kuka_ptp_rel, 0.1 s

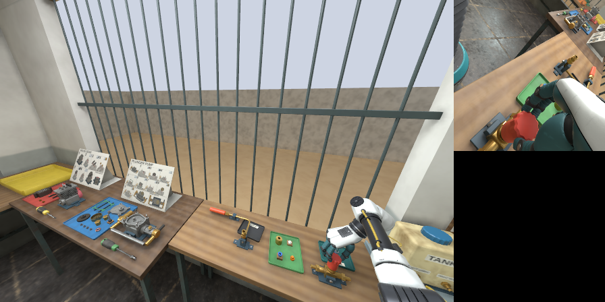R joints 47 39 47 63 -108 -98, 477 -475 123, 0 0 -100, 14 99 0, 34, tips 16 22 124, 24 71 125, 6 72 125, -10 43 56, -22 42 51. Torso joints 412. Base. Camera 89 -12 735, 93 -7 -35, -7 -100 0

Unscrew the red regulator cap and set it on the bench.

PTP_REL {A1 -0.48, A2 0.07, A3 0.65, A4 0.23, A5 0.32, A6 0.44}
GRIP(19.5)
SET_thumb({thumb_x 0.0, thumb_y -5.8, thumb_z 2.1})
SET_index({index_x 0.7, index_y 3.2, index_z 1.0})
SET_middle({middle_x 0.3, middle_y 2.3, middle_z 1.1})
